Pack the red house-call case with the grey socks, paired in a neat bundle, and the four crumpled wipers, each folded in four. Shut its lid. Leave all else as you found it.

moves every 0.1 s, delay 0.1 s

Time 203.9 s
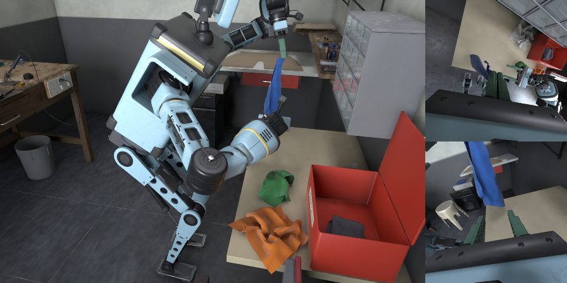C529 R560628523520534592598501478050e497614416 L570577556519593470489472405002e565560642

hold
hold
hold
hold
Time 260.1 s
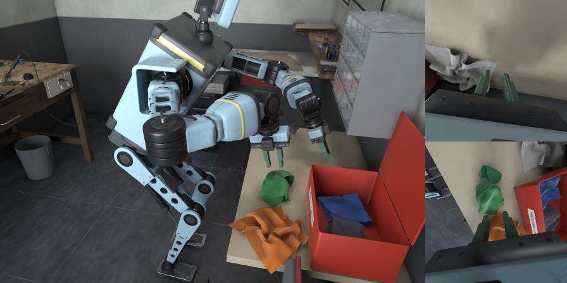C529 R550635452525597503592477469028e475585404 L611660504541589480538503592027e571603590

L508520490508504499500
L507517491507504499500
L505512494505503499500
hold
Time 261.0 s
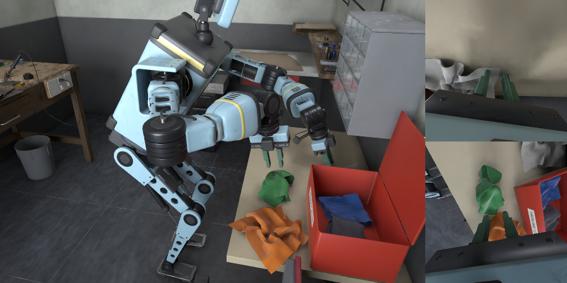C529 R549635452525597503592477469028e475585404 L614666500542590487544493590022e567604579

hold
L501503501
hold
hold
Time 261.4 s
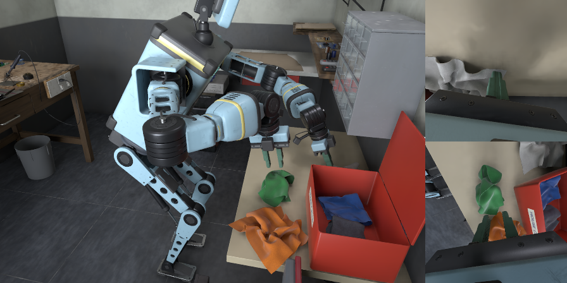C529 R549635452525597503592477469028e475585404 L614667500542590487544492590000e567604579

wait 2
L501500502496501500500e504498512
L501497503492503499500
L501494504490504499500
L500493503491504499500
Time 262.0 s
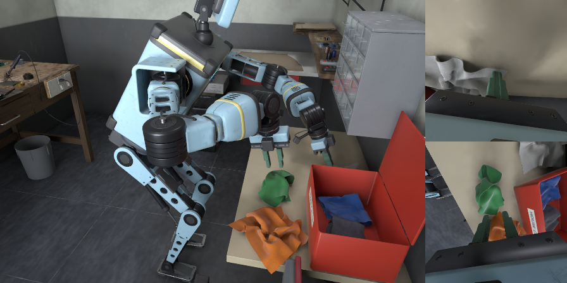C529 R550635452525597503592477469028e475585404 L614666500542588480546498589000e569604586

L499495501494503500500
L499499500
hold
hold
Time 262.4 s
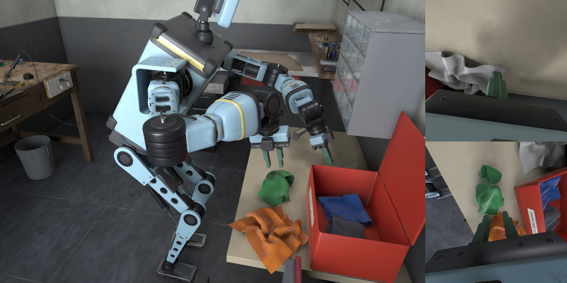C529 R550635452525597503592477469028e475585404 L614664501541587472549505587000e570605590

L501500501500500500528
L502500502
L502500502
L502500502
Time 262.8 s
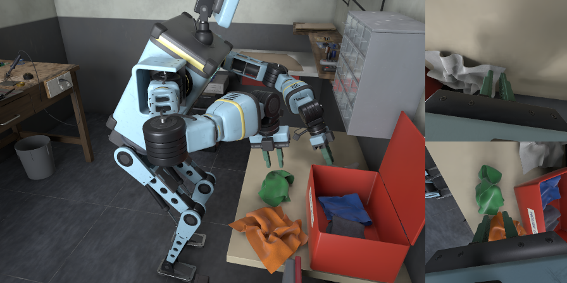C529 R550635452525597503592477469028e475585404 L614664502541587472549505587028e570605591

hold
hold
hold
L500503500
L500505500
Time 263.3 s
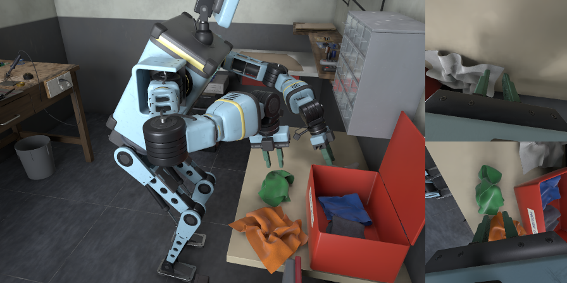C529 R550635452525597503592477469028e475585404 L615665502541587472549505587028e570605591

L500506500
L500506500
L500504500
hold
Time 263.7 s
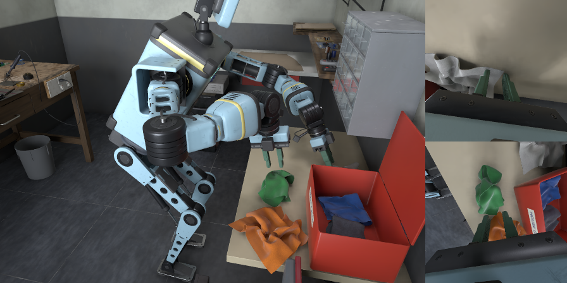C529 R549635452525597503592477469028e475585404 L615667502542586472549505587028e570606590

hold
L500502500500500500490
L500502500500500500490
L500502500500500500490
L500502500500500500491
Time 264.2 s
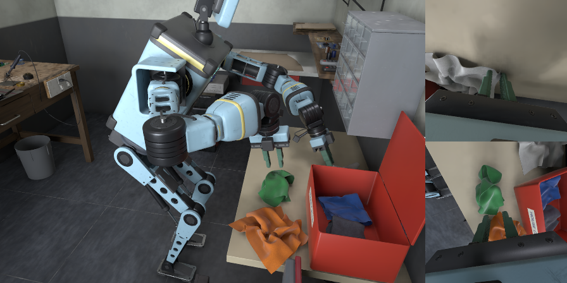C529 R549635452525597503592477469028e475585404 L615667502542586472549505587013e570606591

L500502500501500500493
hold
L501502501500500500495
hold
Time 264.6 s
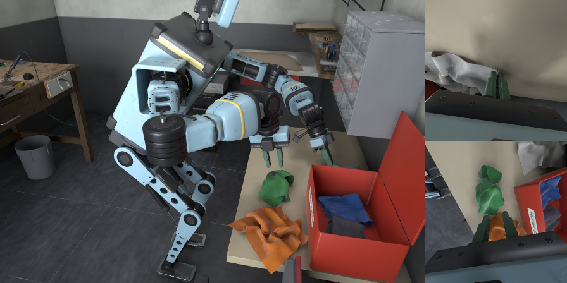C529 R549635452525597503592477469028e475585404 L615667502542586472549505587002e570606590

hold
hold
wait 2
R501500504 L495498503501501500500
R502500508500499500500 L489494506502502501500
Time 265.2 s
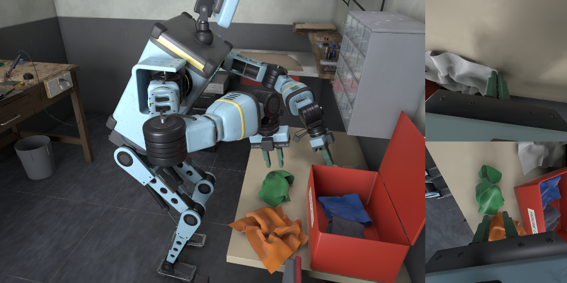C529 R550635453525597503592477469028e475585404 L614666502542586472550504587002e570606591

R502499512 L484489510502504501500
R503499515 L481488514503506501500e506490520
R503499517 L479491517503508500500e506490522
R503499516500499500500 L478495518503510500500
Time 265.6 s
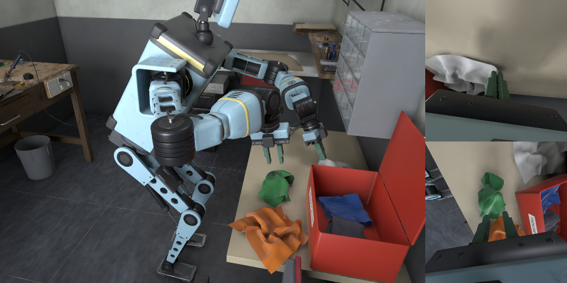C529 R551634459525597503593477470028e481585405 L606662508539588471557502582002e572603599

R504499516e516497504 L478497519504511500500
R504499516500499500500e517496505 L479497519504511501500
R503499516 L479498519504511501500
R503499516500499500500 L480498520503511500500
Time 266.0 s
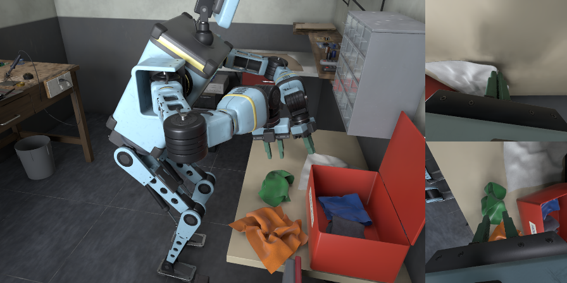C529 R553634466525597503593477471028e487584407 L597661516534589470569498572002e573601609

R503500516 L484499521503511500500
R504499516 L489499522503511500500
R504499516500499500500 L491500523503511500500
R504500516 L491500523503511500500e498493524
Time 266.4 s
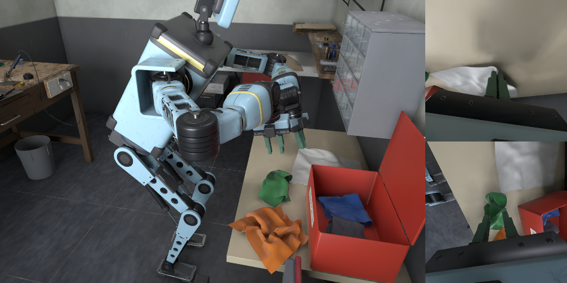C529 R554634473525597504593477473028e494584409 L591660526529590469580495559002e573600620

R506501515500499500500 L491500523503511499500e498491523
R507502514 L490501523503511499500
R508503514501499500500 L490501523503511500500
R508503515 L491500523503512500500
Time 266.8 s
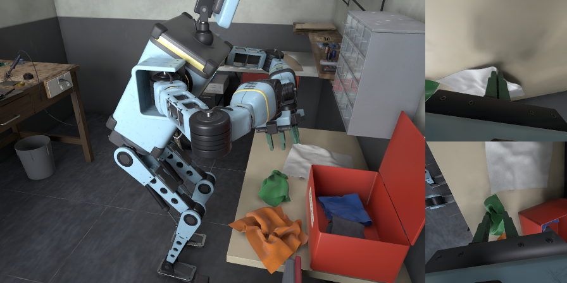C529 R557634479525597504594477474028e501585412 L587660536525591468589492545002e572597630

R508503514501499499500 L492500525503511499500
R509502514 L494501527503510499500
R508502514501498500500e514498509 L495502528502510499500
R508503515 L496502529502510499500
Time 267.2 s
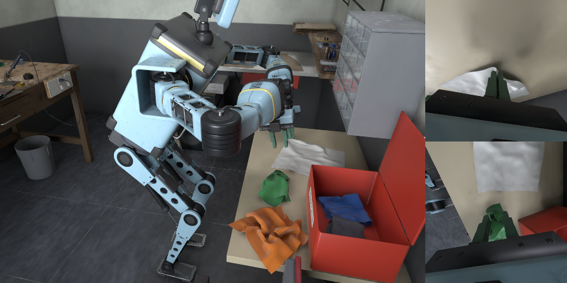C529 R561635485525597506594477475028e508585416 L584661547521592468595489530002e569595641

R508503514501499499500 L497502531502509499500
R508503514501499499500 L497502530501509499500
R509502514 L496501529501509499500
R508502514501499500500 L496502529502508499500e486492524
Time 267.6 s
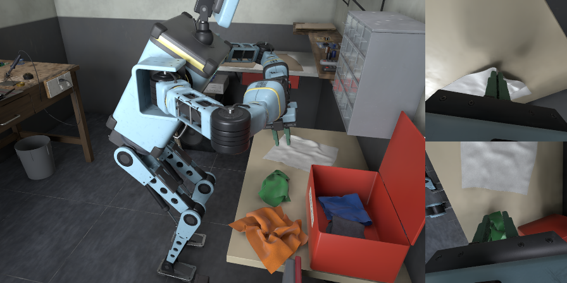C529 R565637491526596507594476476028e513586420 L583661560518593467598487517002e562594653

R506502511 L498502523502507499500
R504501507 L498501515501505499500
R502500504500499500500 L499500508
R501500501 L500500503500501500500
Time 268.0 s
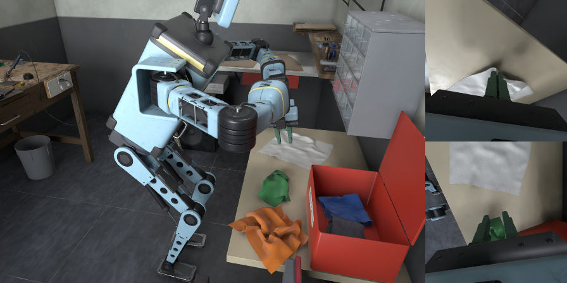C529 R567637495526596508595477477028e517586422 L582662568517593467598485509002e558592660

hold
hold
hold
hold
L499503501501498501500
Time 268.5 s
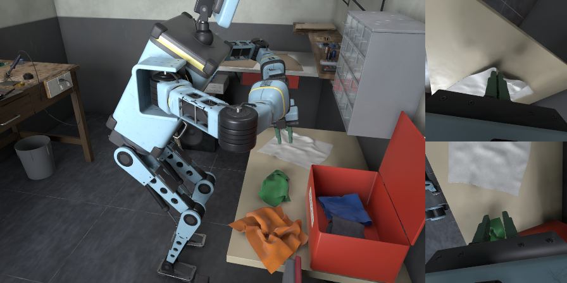C529 R567637494526596508595477477028e517586422 L582662568517593467599485509002e558592660

L497506503502496503500
L496507504502495504500
L497507503502496503500
hold
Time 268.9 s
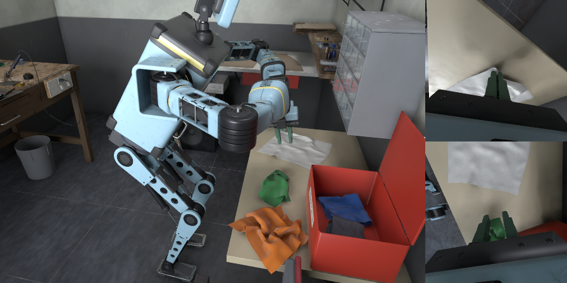C529 R567637494526596508595477477028e517586422 L581664569515594470598489515002e559593659

L499502501501499501500
hold
L500500500
L500500500500500500524
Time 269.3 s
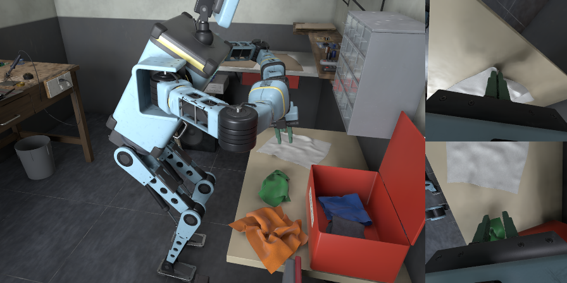C529 R567637494526596508595477477028e517586422 L581665569514595471598490516002e559593658

L499499501
L497499502
L497499503
L498499503
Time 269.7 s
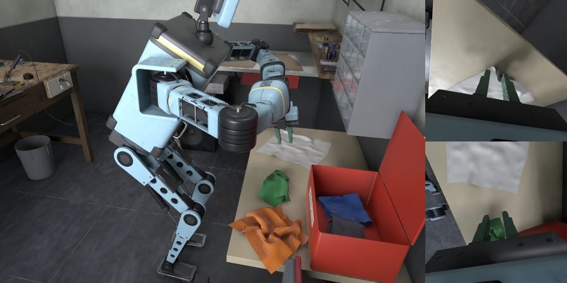C529 R567637494526596508595477477028e517586422 L580665570514595471598490516026e558593659

hold
L499499500
hold
L500500500
hold
R500501501500501500497 L500500500500501500500
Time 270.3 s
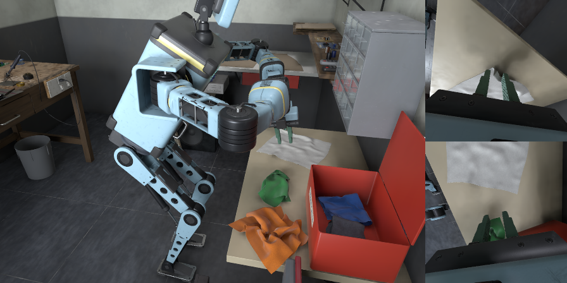C529 R567637494526596508595477477028e517586422 L579664570514595471598490516026e558593660

R497503506500502501500 L499497501501503500500
R494505512501503502500 L499494501502506500500
R492507518501506503500 L499490502503509501500
R490510522501508503500 L500488503504511501500
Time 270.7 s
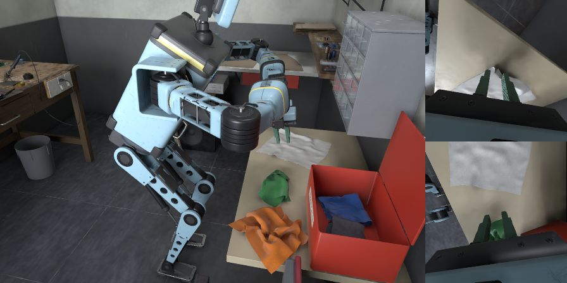C529 R565639499524597508594479472025e520587425 L579662571511596473599490507026e558591660

R488511524502508504500 L500487503505512501500
R488511524502507504500e515504516 L499487503505512501500
R489510524501508504500 L499489503505512500500
R489510524501508504500 L500492503504513500500
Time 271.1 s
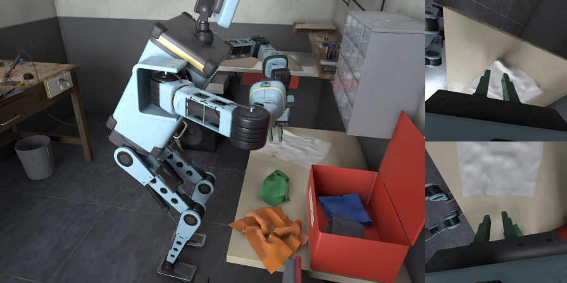C529 R560644509519598507591485461025e527590432 L579656572506597478599491488026e559587659

R489511524502508504500 L501495503503513500500
R489512524502508504500 L501496502502513500500e502492497
R489514522501507503500 L501496502502513500500e502493497
R489516521501507502500 L501495503503513500500
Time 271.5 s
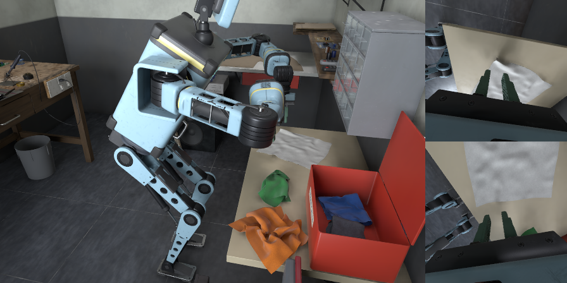C529 R555649520515599507586491450025e533594440 L579654573502598481595492469026e560584658

R490517521501507502500 L501495503503513500500
R491516520502507502500 L502496502502512499500
R493513516501506501500 L501497502502510500500
R495509510501504501500 L500498502501507500500
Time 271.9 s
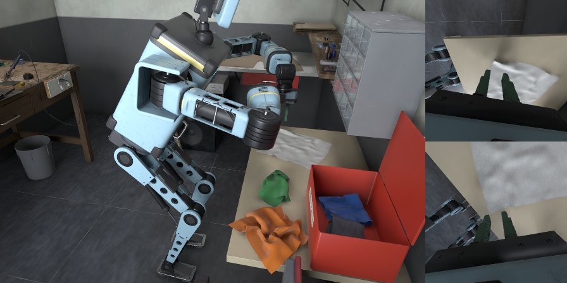C529 R552656528513599508581494441025e536600447 L580653574499599484588493452026e561584657

R497505505
L500500500
R500500501500500500500
hold
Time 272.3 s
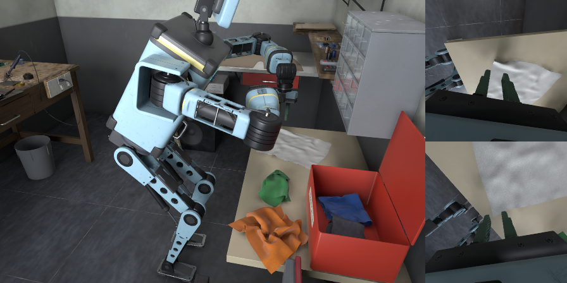C529 R551657529513599508580495440025e536601449 L580652574499599484586493450026e561583657

R500500500 L500501500501500500500
R500503500 L500506499501502500500
R500507501500498500500 L500511499500503500500
R500511502500497500500 L500517498500504500500
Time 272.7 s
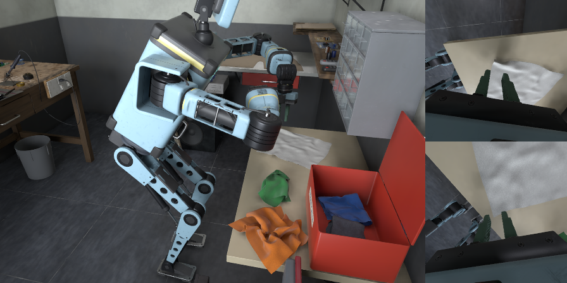C529 R551659529513599508580495441025e536602449 L580655574498599485585493448026e561585656

R499514502500497500500 L500522497500505500500
R499516502500498500500 L499524497500504501500
R500515501500498500500 L500522498500503500500
R500512501 L500518499500502500500e502506496
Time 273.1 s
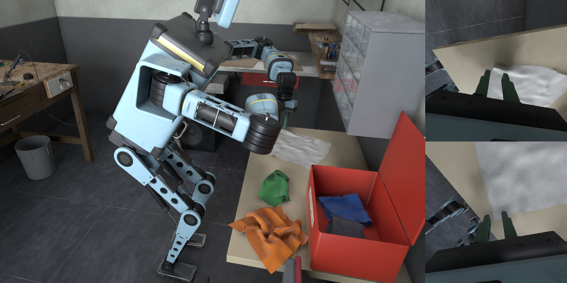C529 R551665530512599508583495444025e536605450 L580664573497599485582494443026e563589654

R500508500 L500513500e502502496
R500504500 L500506500e501501498
hold
hold
hold
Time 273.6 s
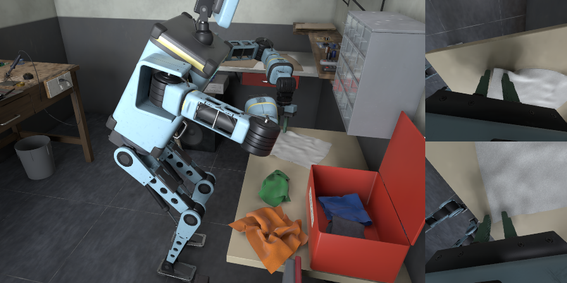C529 R551667530512599509583495444025e535606450 L580667573497599485581494442026e563590653

R500501500500500500475 L500502500500500500474
hold
L501502500
hold
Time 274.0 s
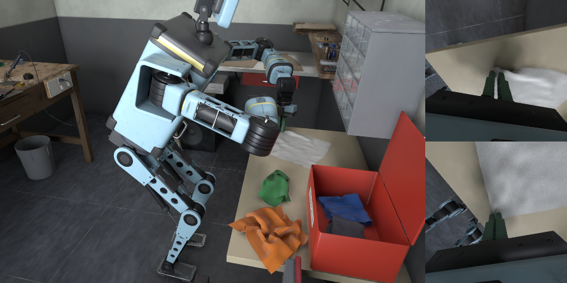C529 R551667530512599509583494444001e535606450 L580667573497599485581494442002e563590653

hold
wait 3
R498498499 L496499503500499500500
R496494499500499500500 L492496505500498500500
R494490500500498499500e502490500 L488491506500497500500
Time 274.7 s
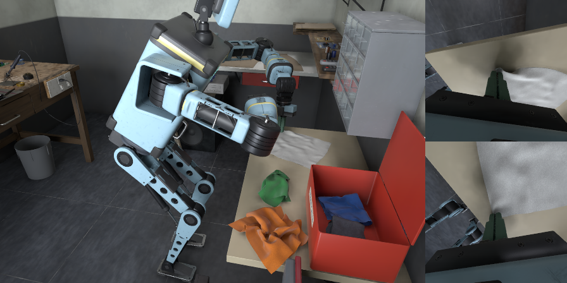C529 R550666530512599509583495444001e535606449 L578667574497599485582493443002e562590654

R491488500499497499500e502491499 L486488507500496500500
R490491501500495500500e501495500 L483490507500495500500
R490496501500494501500 L481494507500494500500
R490498501500494501500 L480497507501493501500
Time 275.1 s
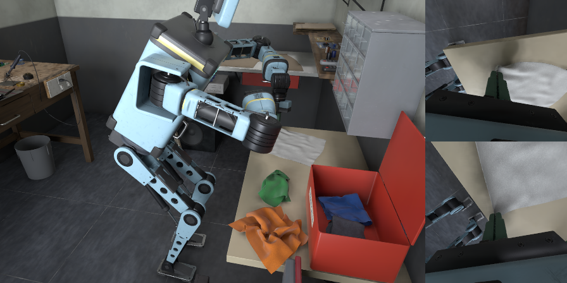C529 R546662531513599509586494450001e536603449 L572663576498599484585493448002e559588659

R489498501500494501500 L480498507501493501500
R489498501500493501500 L479499507501493501500
R490499502500493501500 L479498507500493501500
R490499502500494501500 L479498507500493502500
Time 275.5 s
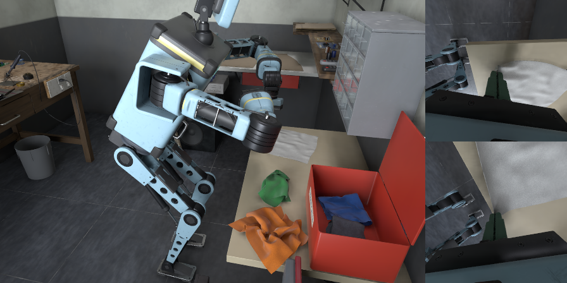C529 R542661531510599511591495458001e536603449 L563662579499599485590495457002e556589663

R490498501501494501500 L481498506501493501500
R491498501501495501500 L485499505501494501500
R494499500500497501500 L489500504e497497504
L494500502500498501500
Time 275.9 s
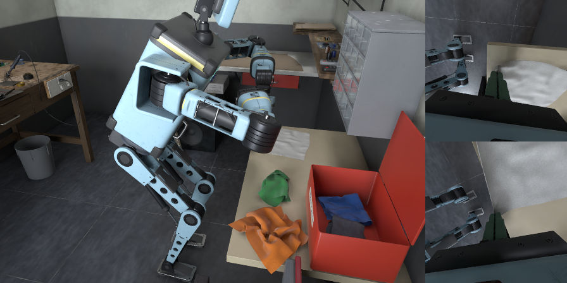C529 R538661532508599513594497465001e536603448 L555661582499599486594496465002e554589665

hold
R500501500
hold
R500499500 L501499501
R503494499 L504494500501500499500
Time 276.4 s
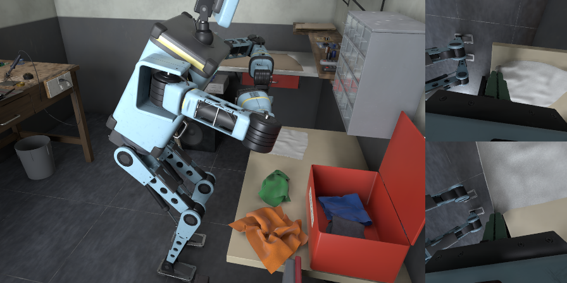C529 R538661532508599512594497466001e536603449 L555661582498599486594497467002e554588665

R507488498 L508489498501500498500
R512482496 L511482497501500498500
R514479495499500499500 L514479497501500498500
R517478495 L517478496501499497500
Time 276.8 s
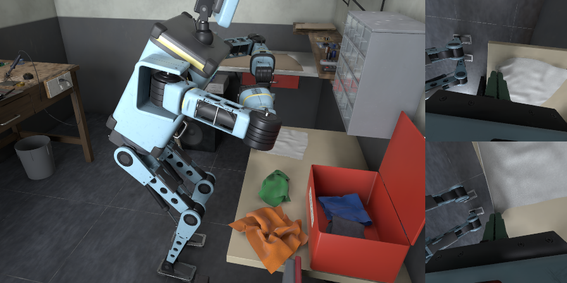C529 R541655531508599512594497466001e536598447 L558655581501599487594495466002e555585664

R519481495499500499500 L519480495501499496500
R522484494499500498500 L522483494501500495500
R524487493 L525487494501500495500
R526488493499500498500e500488497 L526488494500499495500
